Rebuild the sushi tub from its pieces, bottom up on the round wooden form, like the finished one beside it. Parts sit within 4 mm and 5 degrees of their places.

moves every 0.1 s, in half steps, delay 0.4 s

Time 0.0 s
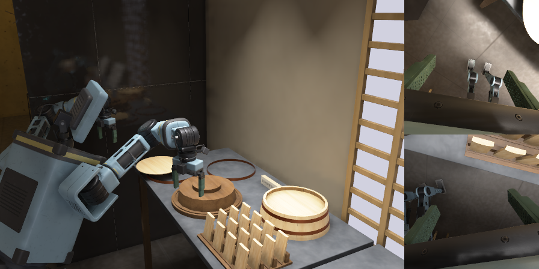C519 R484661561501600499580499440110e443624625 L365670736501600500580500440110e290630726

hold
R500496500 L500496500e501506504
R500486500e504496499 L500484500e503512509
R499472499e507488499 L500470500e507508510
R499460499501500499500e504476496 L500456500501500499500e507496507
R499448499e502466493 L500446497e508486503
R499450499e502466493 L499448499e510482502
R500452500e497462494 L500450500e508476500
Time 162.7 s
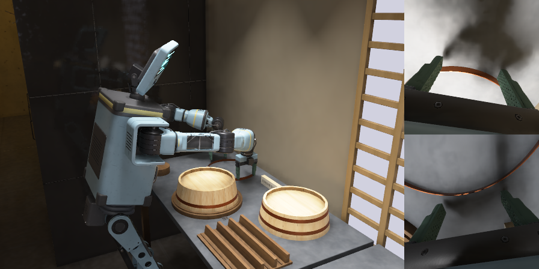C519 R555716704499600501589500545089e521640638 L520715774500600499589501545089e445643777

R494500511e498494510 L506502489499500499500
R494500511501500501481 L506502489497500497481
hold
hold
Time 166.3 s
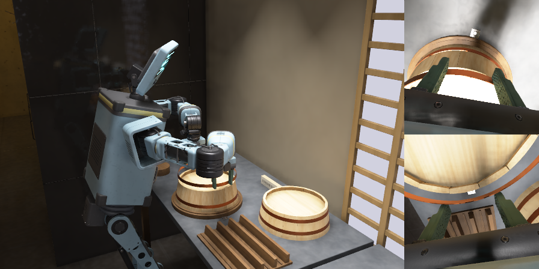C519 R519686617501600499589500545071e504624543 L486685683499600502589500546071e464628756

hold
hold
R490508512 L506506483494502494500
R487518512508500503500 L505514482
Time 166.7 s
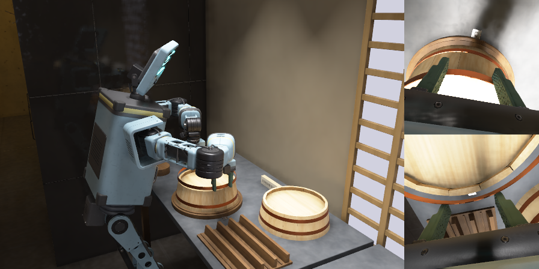C519 R519688617501600498589500545071e503624543 L486687683499600502589500546071e464630755

R488524511 L505520482
R491524514 L505522482493500493500
R493522515 L506520483
R490520515 L507516485
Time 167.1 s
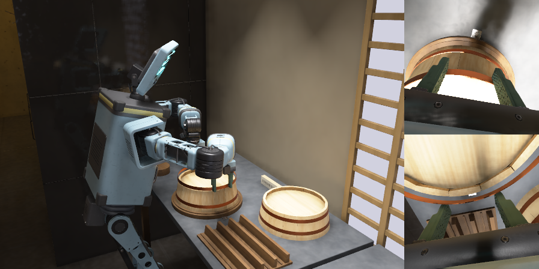C519 R518689617501600498589500545071e503625543 L486689683499600503589500546071e464630755

R490516515 L507514485493502496500
R490514515 L506512483
R491508514
hold
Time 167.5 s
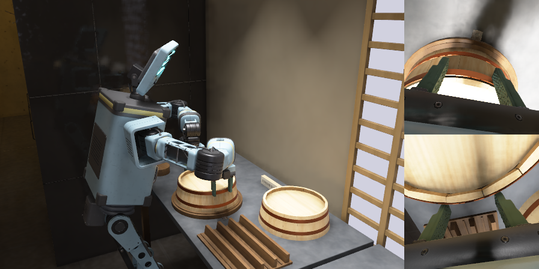C519 R518694617501600499589500545071e503626543 L486693683500600503589498546071e464633755

hold
R496500504 L503498492
R502496496 L499496501492502497500
R506480486504500504500 L494478511
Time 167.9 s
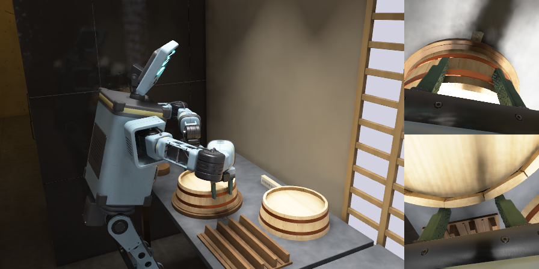C519 R518697617501600499589500545071e504627543 L486696683500600503589499546071e464634755

R509458478501500501510 L490456521496500498510
R513434471 L487434529
R518418464500500500525 L482418539499500501525
R522414457 L478414546
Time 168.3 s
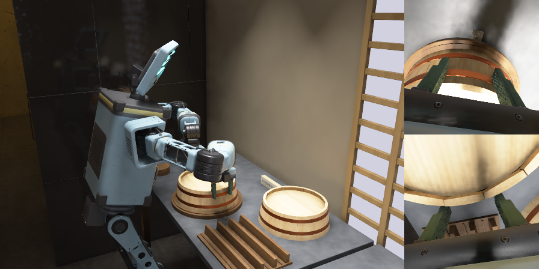C519 R519696616500600501589500545070e502627542 L486695684501600500589499545070e463635756

R525422454500500503516 L478422549500500500516
R522440459 L481440541
R515458472 L487458529
R509480486 L493480515
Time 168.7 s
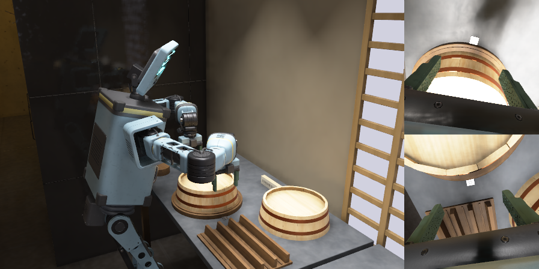C519 R522681609499600502589500545100e496625537 L482680691501600499589500545100e459628763

R504494496 L497494506
hold
hold
hold
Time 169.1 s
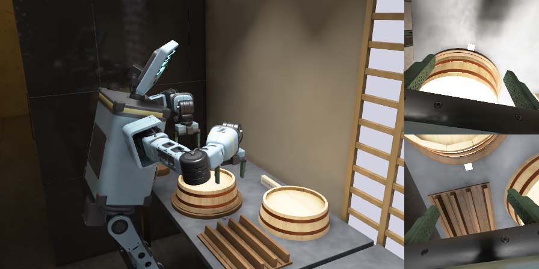C519 R526670602498600502589501545110e491625533 L478668698502600498589499545110e453620771

hold
hold
R499502499
hold
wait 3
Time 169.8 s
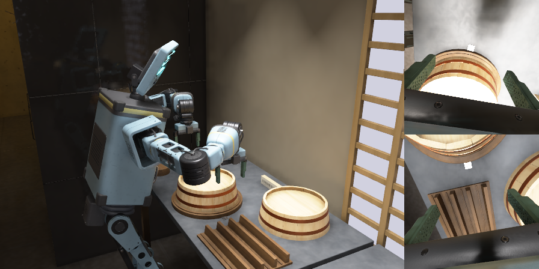C519 R526670602498600502589501545110e491625533 L478668699501600499589499545110e452620772

hold
hold
hold
hold
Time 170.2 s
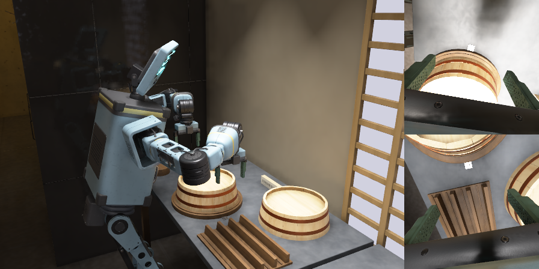C519 R526670602498600502589501545110e491625533 L478668699501600499589499545110e452620772

hold
hold
hold
hold
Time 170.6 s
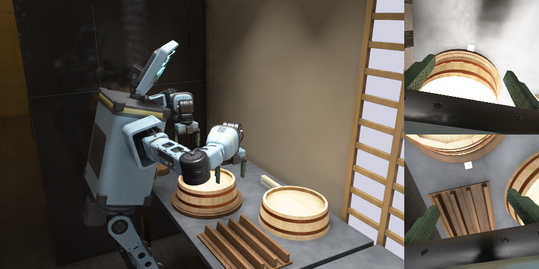C519 R526670602498600502589501545110e491625533 L478668699501600499589499545110e452620772

done
